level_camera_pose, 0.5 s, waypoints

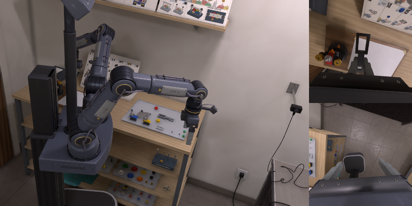R 248 776 1032, 0 100 0, 1 0 -100, 110. L -446 972 1823, 0 100 0, 99 0 -15, 17. Base. Camera 1136, 7 52 85, 99 -13 0
R562694508500600500501500400110 L388743706500600500599500485017 B500500500

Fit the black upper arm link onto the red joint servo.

L362742711500600500595500467008 B500500499
